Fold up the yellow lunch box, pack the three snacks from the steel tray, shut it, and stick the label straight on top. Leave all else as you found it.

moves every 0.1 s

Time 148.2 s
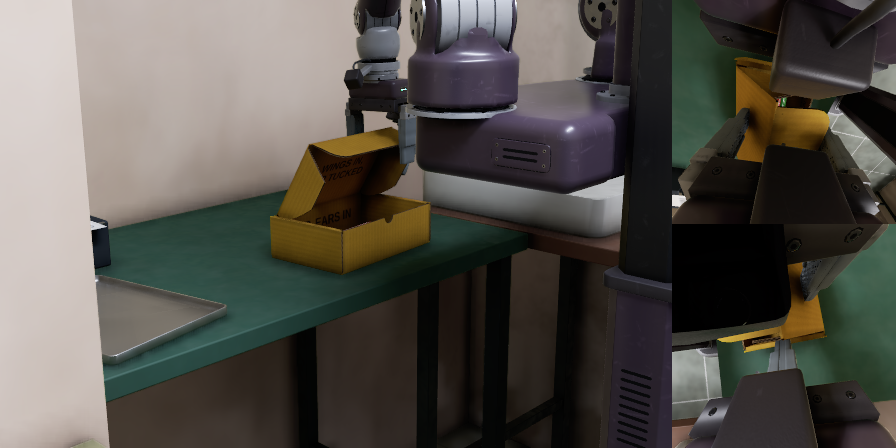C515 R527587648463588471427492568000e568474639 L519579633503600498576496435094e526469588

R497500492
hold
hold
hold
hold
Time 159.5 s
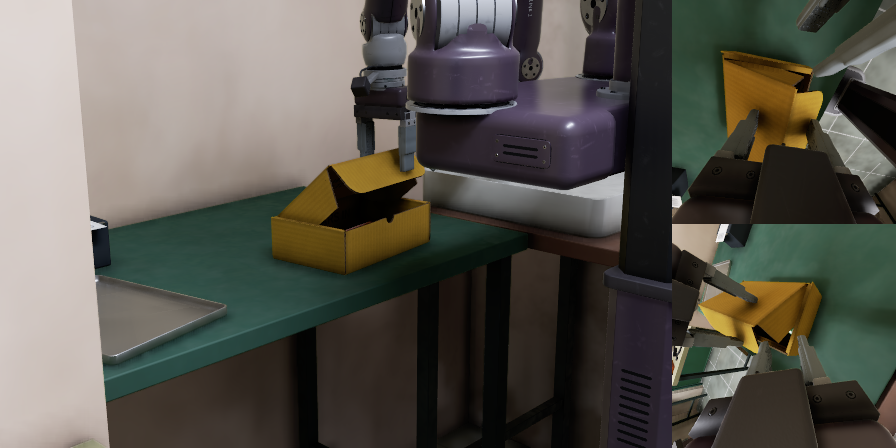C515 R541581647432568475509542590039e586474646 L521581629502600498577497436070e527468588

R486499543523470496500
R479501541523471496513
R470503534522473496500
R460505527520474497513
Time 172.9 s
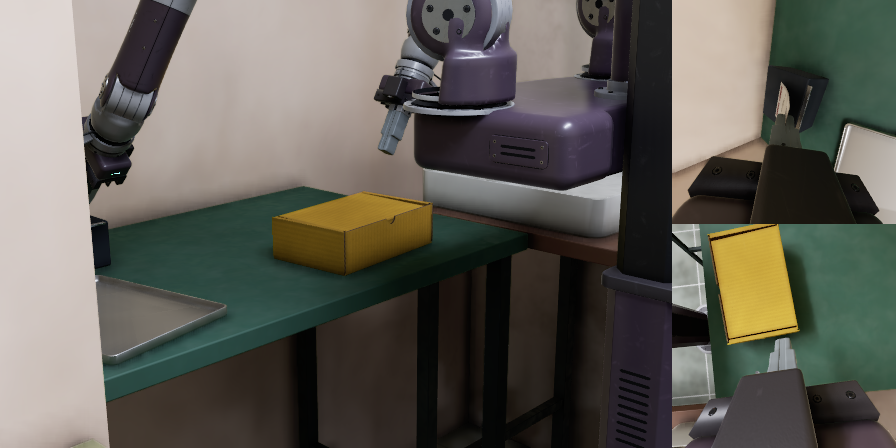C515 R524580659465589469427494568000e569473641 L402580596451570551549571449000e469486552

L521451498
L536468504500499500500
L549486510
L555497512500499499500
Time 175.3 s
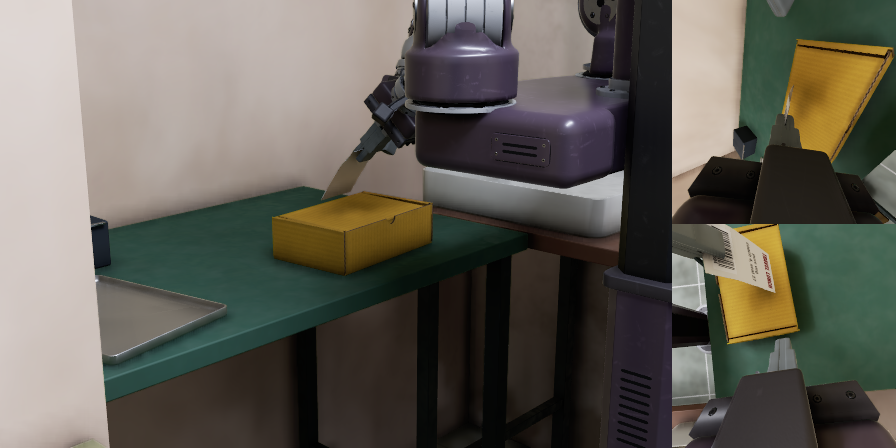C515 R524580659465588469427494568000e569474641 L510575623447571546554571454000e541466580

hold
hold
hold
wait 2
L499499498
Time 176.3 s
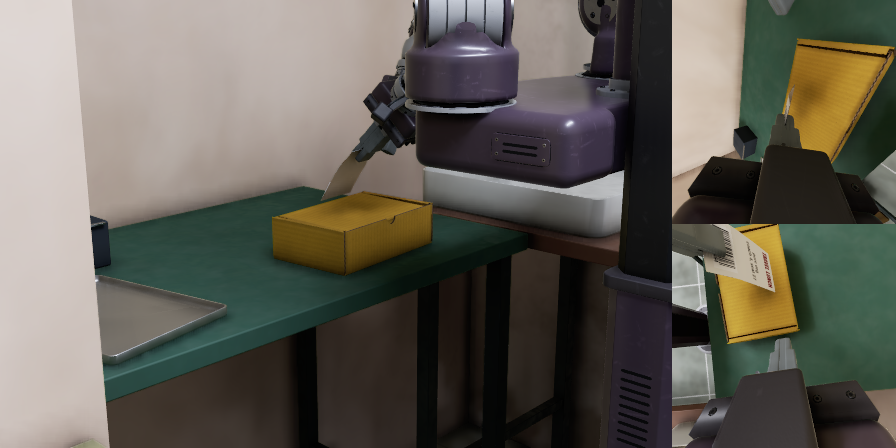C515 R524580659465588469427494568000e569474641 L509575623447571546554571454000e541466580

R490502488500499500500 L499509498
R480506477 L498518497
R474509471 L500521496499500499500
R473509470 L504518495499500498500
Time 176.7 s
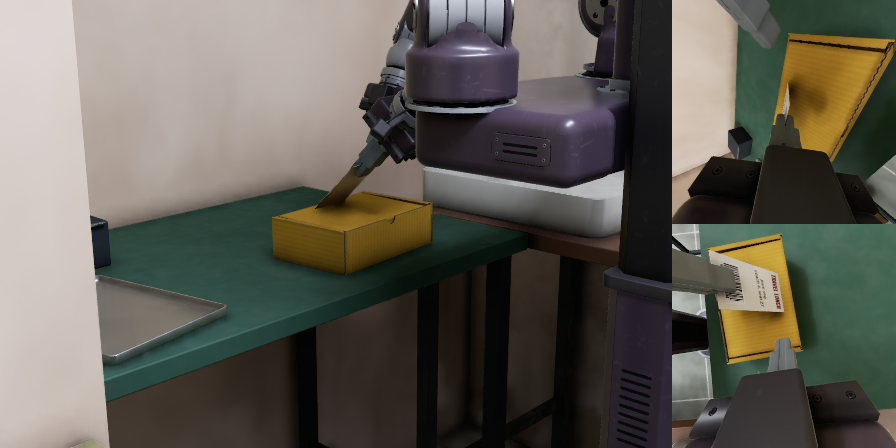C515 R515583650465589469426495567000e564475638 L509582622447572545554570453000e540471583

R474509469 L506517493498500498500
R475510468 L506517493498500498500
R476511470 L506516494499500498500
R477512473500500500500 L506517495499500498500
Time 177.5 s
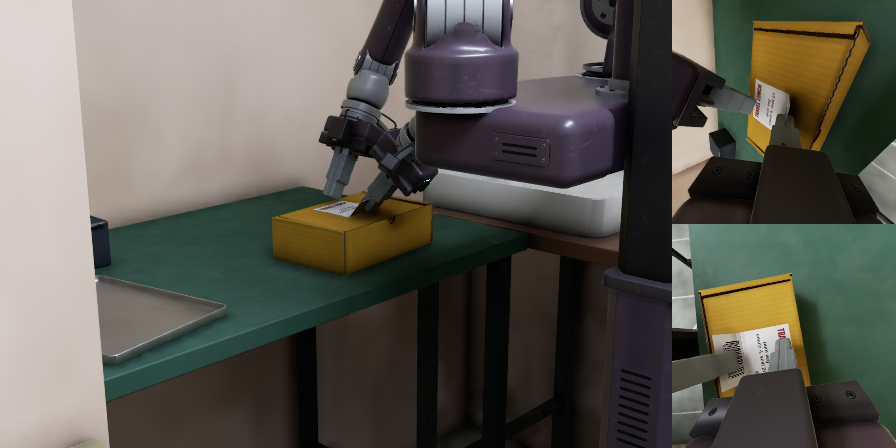C515 R498594632466589469426495567000e550484628 L513594619450575543557566451000e543482588

R499509497
R501506498
R501504499
hold
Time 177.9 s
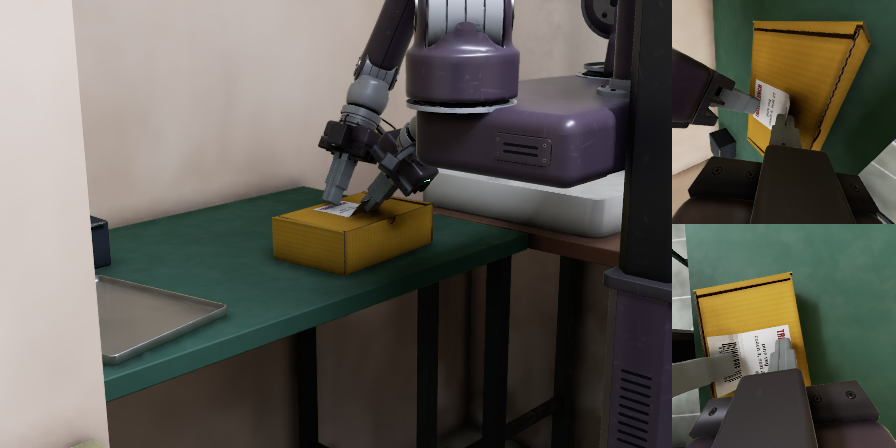C515 R498596632465588469426494567000e550486628 L513594619450575543557566451000e543482588

L501499499499500499500
hold
hold
L501498499501500500513
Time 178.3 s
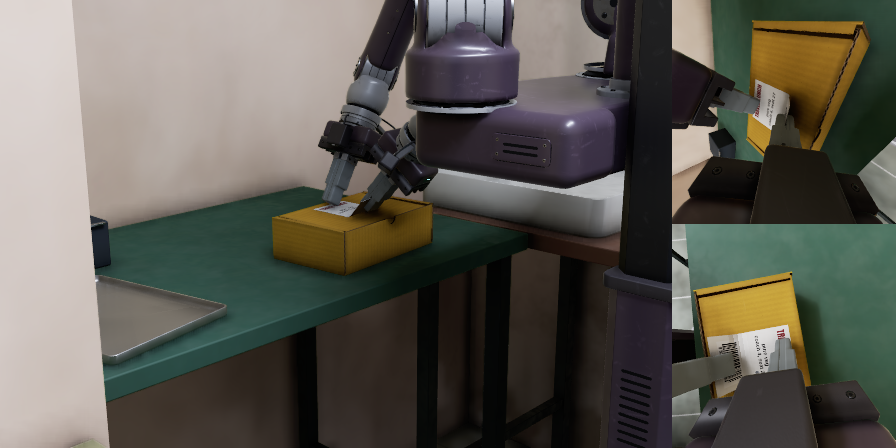C515 R498596632465588469426494567000e550486628 L513594619450575543557566450000e542481588

L500495497500500499500
L500486489496500495500
L498478479493500491500
L487480472492500490500
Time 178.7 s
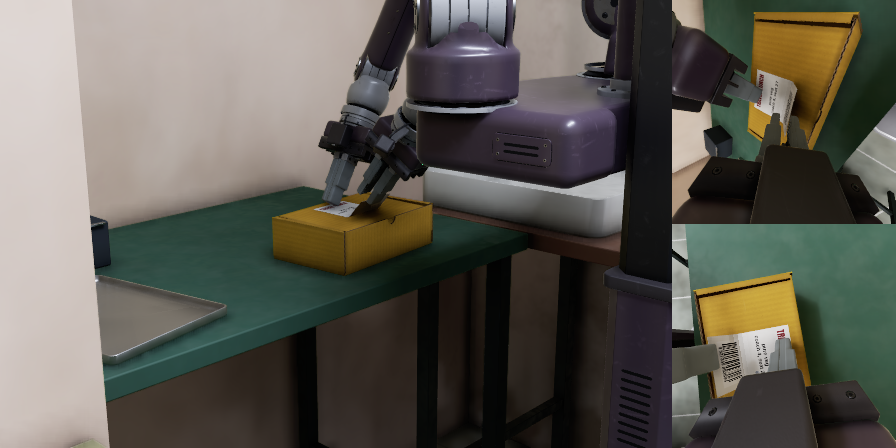C515 R498596632465588469426494567000e549486628 L512588613457582538562557447013e539474584

L476484468493500492500
L471487466495500495500
L470488465496500497500
L470489465497500498500
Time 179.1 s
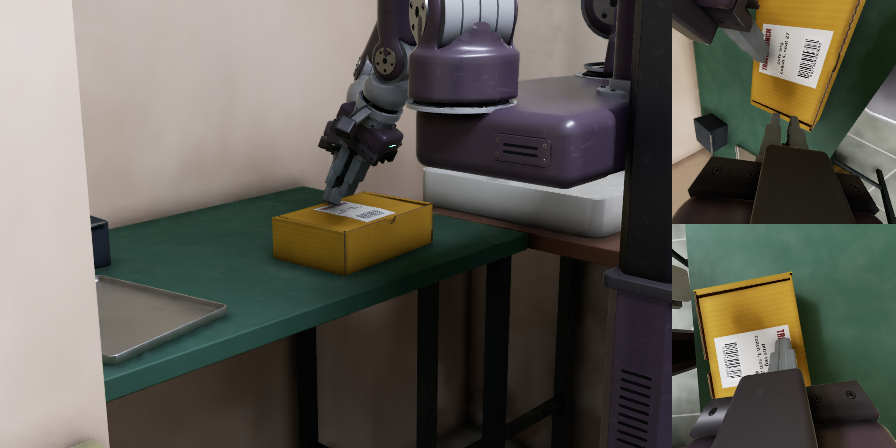C515 R498596632465588469426494567000e550486628 L500583599464587532566548443013e525464574

L470490464498500498500
L470490465
L472491467498499499500
L483494479
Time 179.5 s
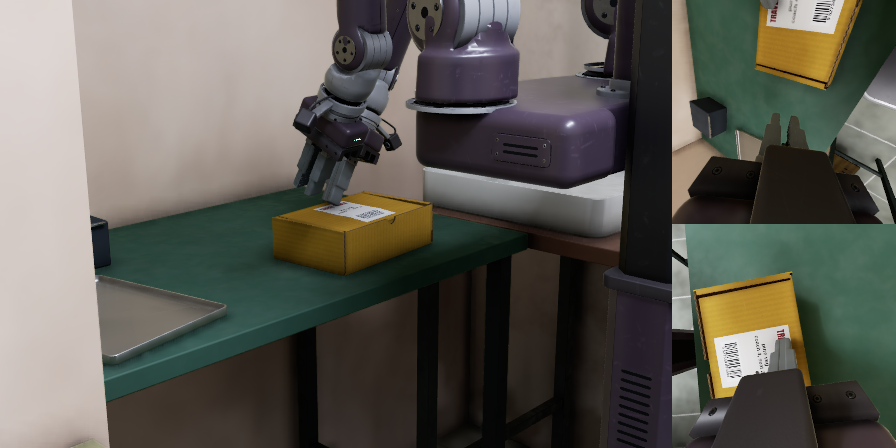C515 R498596632465588469426494567000e550486628 L488579585466589530568545442013e514459562

L493498492
hold
hold
hold
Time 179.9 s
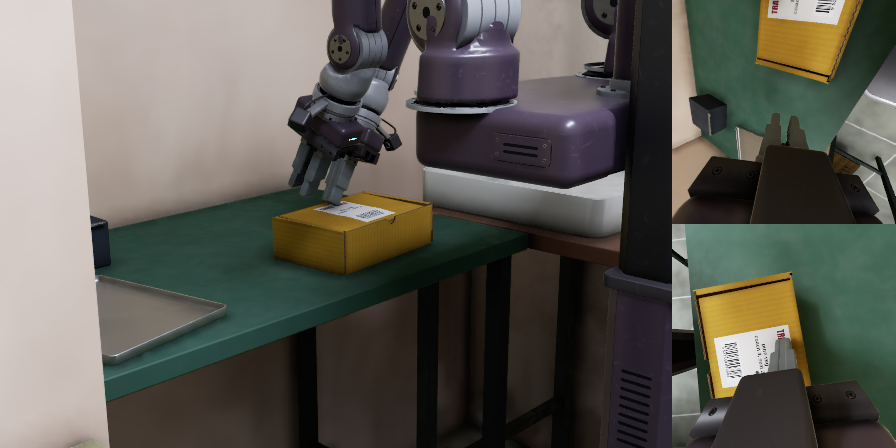C515 R498596632465588469426494567000e550486628 L487579584466589530568545442013e512459561

hold
L501499500
L501499501
hold
hold
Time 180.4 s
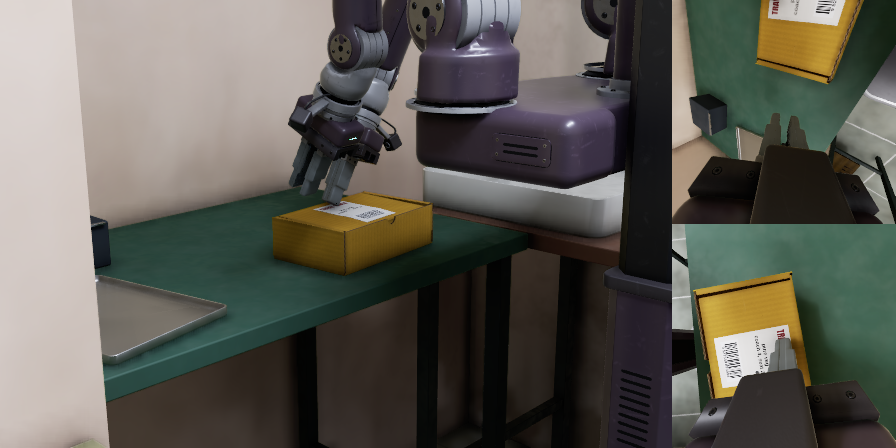C515 R498596632465588469426494567000e550486628 L487579585466589529568545442013e512458561

L500500500
hold
R501503498
R506498495
R511494490
R513496488
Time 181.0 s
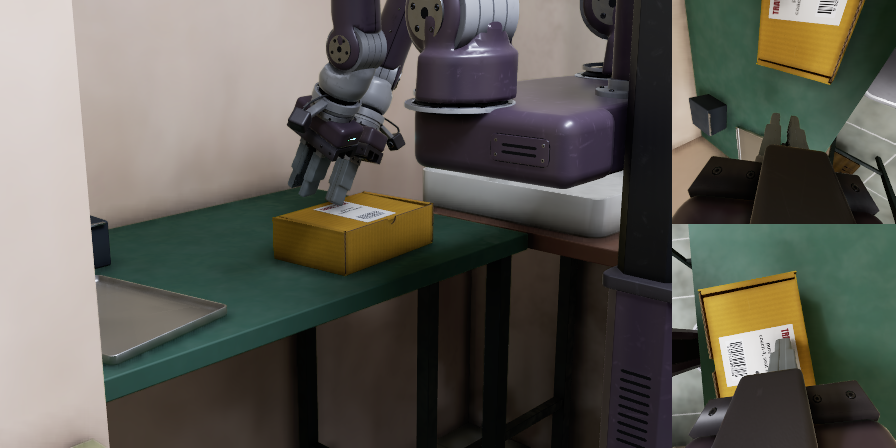C515 R500595630465589469426495567000e551484627 L487579585466589529568545442013e512459561

R513503489
R508507493
R503506497
R506499495
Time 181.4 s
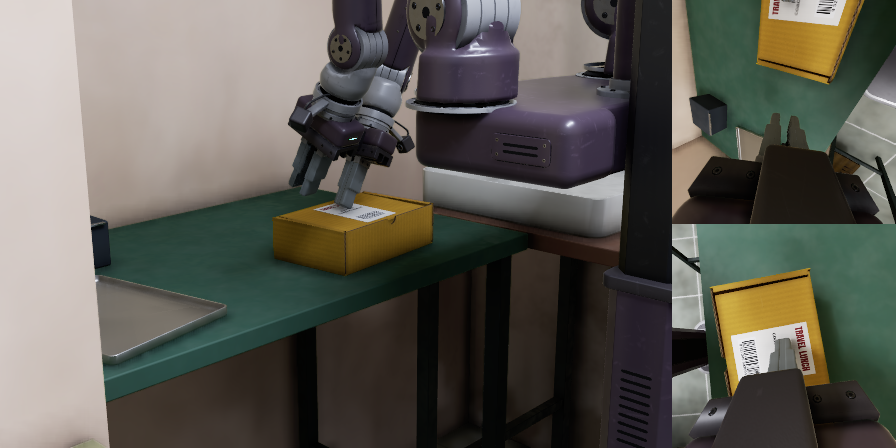C515 R503596627465588469426494567000e552484626 L487579585466589530568545442013e512459561

R511494490e503490497 Le500500499
R513496488
R513503489
R508507494
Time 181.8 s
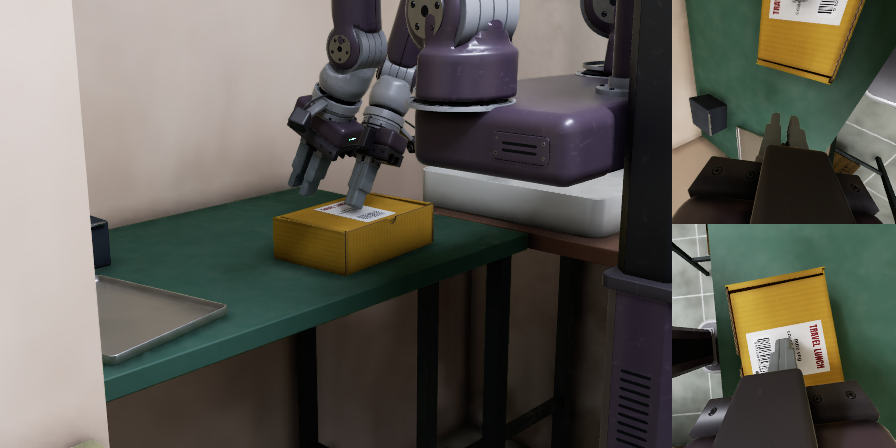C515 R508596622465589469426494567000e553481624 L487579585466589529568545442013e513459561

R504506497
R506499495
R511494491
R513496489
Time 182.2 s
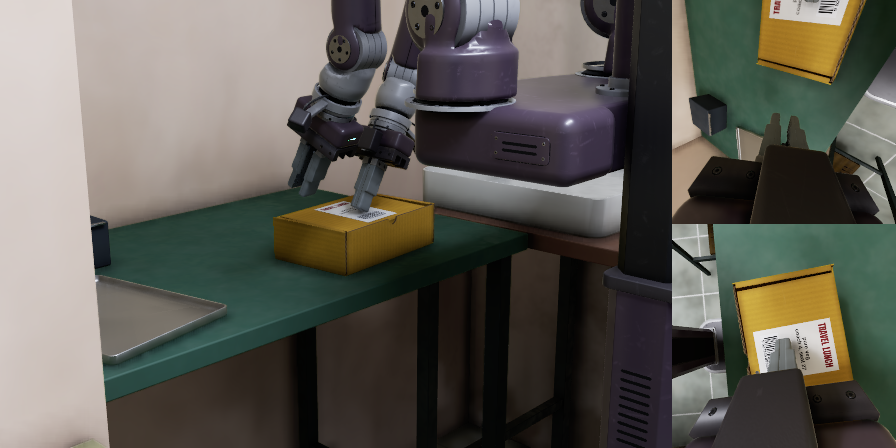C515 R510595620465589469426495567000e555480623 L487579585466589529568545442013e512459561

R513503489
R508507493
R503507498
R501506499
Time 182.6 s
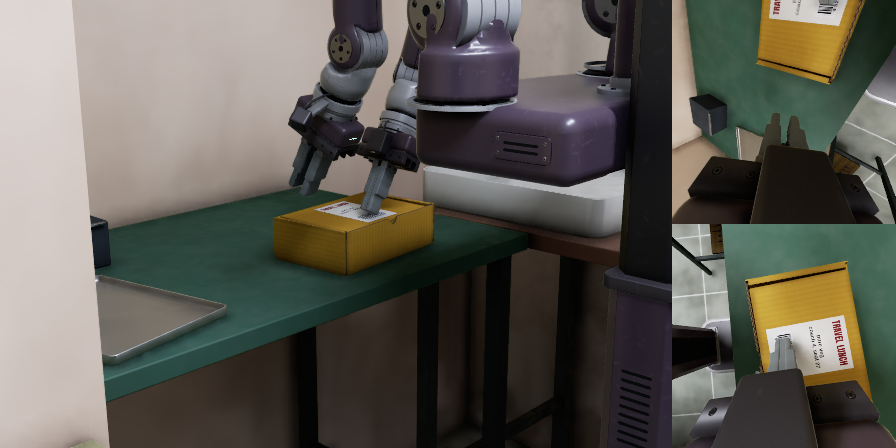C515 R514596617465588469426494567000e556481621 L487579585465589530567545442013e512459561

hold
hold
R501499499 L493487491500500500540
R503492501501500499524 L486477483500500500540
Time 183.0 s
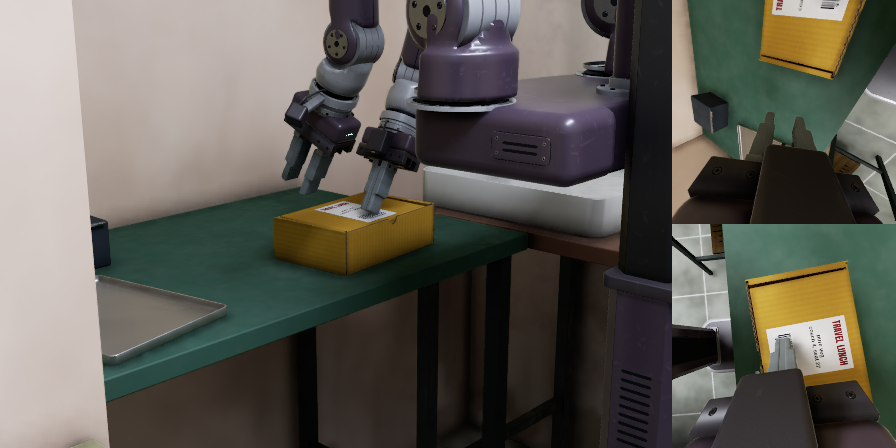C515 R514596618466589469426495567000e556480621 L485576582466589530568545442043e512457559

R513483512503500497500 L489482486500500500540
R524476524506500495531 L497492493500500500540
R530474530508501493500
R530475532508501492524
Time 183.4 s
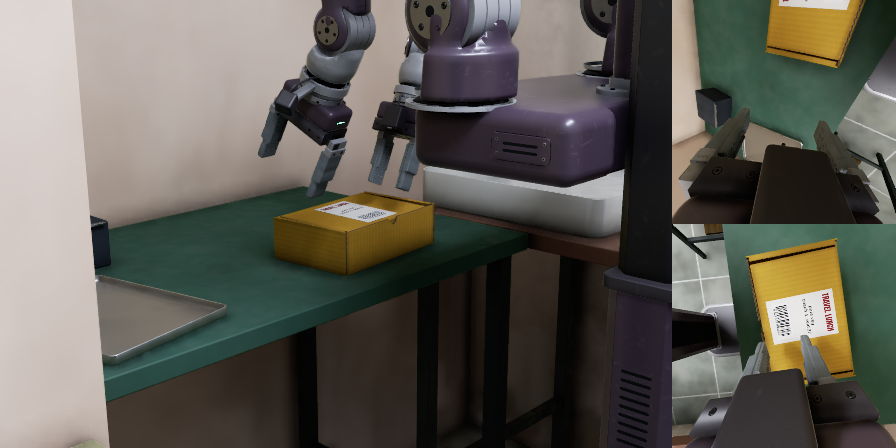C515 R524586627472593477426494567061e562470623 L483573580466589530568545442093e512453553

R530475532508500492500 L500500500
R530475532508500492523
R530475531508501492500
R528477529508501493500
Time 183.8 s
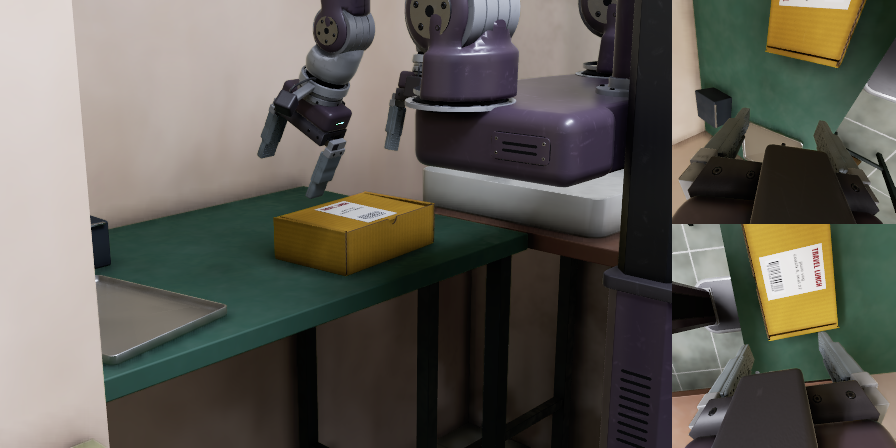C515 R536576641482598488426494567094e569459625 L483573580466589530568545442093e512453553

R519485519506500495500
hold
R501499501
hold
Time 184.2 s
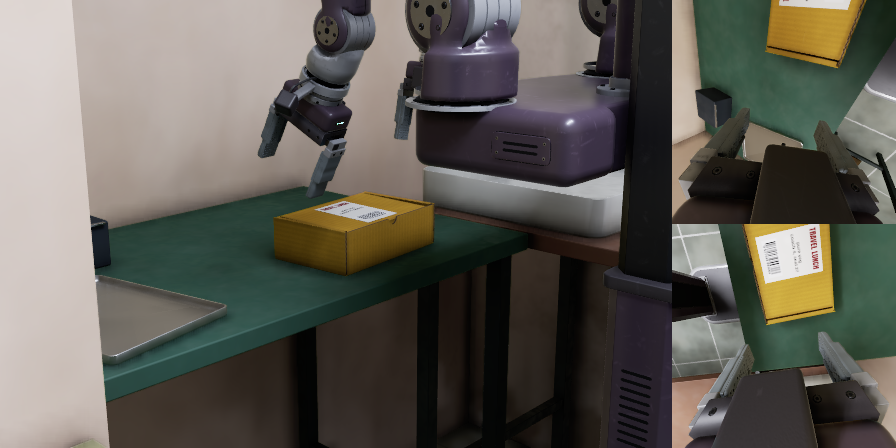C515 R539573644485598491426494567094e572455624 L483573580466589530568545442093e512453553

hold
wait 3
L501499500
hold
L502499499
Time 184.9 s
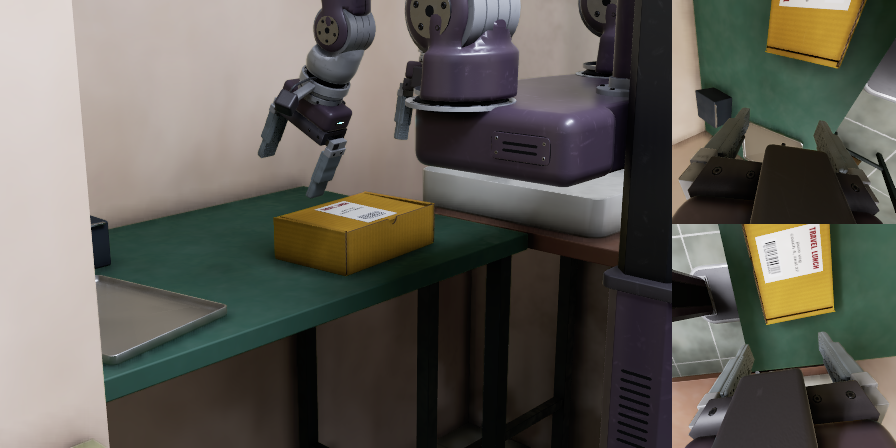C515 R539573644485598491426494567094e572455625 L483573580466589530568545442093e512453553

hold
hold
hold
hold
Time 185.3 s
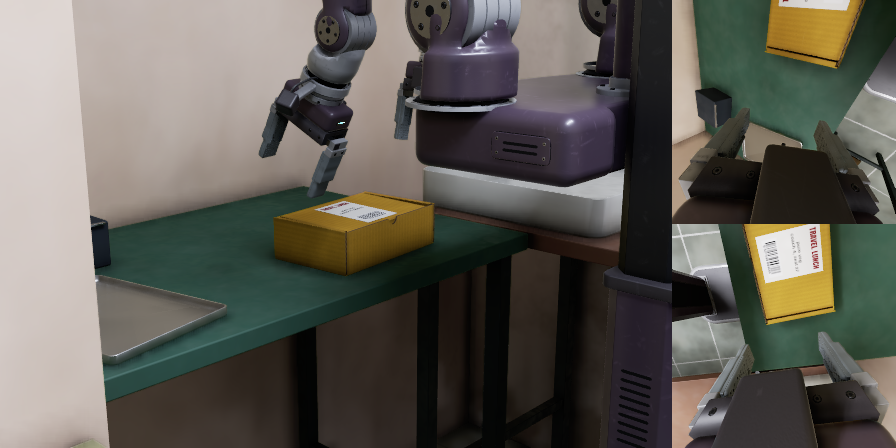C515 R539573644485598491426494567094e572455625 L484573580466589530568545442093e512453553

hold
hold
hold
hold
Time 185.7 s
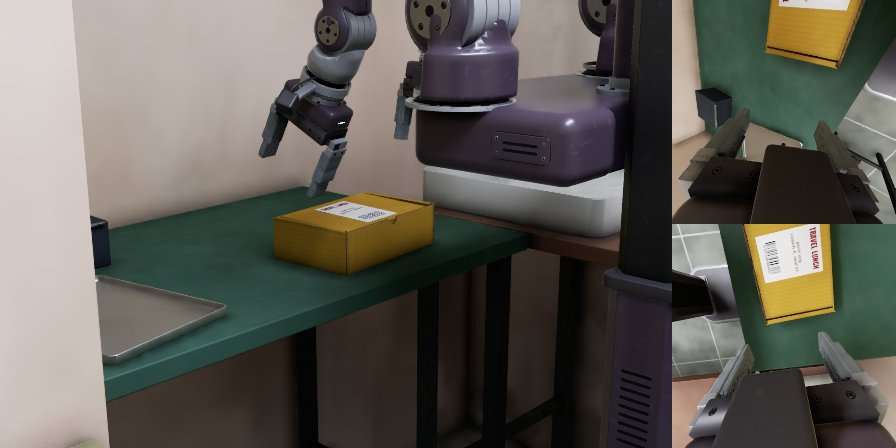C515 R539573644485598491426494567094e572455624 L484573580466589530568545442093e513453553

done
